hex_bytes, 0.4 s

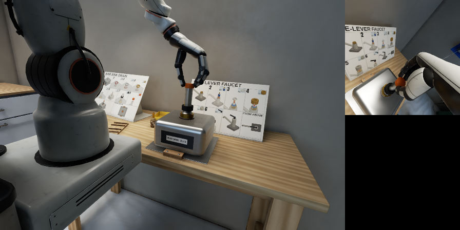R 79 81 745, 3 100 0, 100 -3 -5, 30, tips 20 38 177, 30 90 178, 5 90 178, -18 86 173, -39 89 155. Base. Camera 1181, 1 29 96, 100 -5 0

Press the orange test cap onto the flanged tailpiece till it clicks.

8107D9810800800800E2C8007E680D7FD8047FF800800800800800800800800800800800800
